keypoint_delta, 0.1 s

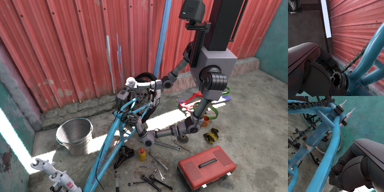R -174 889 931, -26 90 -34, -38 -42 -83, 0, tips 14 39 125, 21 49 125, 5 49 125, -11 41 63, -27 37 58. L -109 793 731, -95 -20 24, -27 92 -29, 30, tips 15 -23 124, 22 -66 125, 5 -69 125, -12 -43 56, -28 -40 51. Base. Camera 1335, 1 64 77, 100 -1 0

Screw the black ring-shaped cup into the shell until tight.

R500500500502502504499498496t501504499i500502500m500500500r500500500l500500500 L502497503503492502492518487t500491498i501502500m500507498r500500500l500500500 B500500500
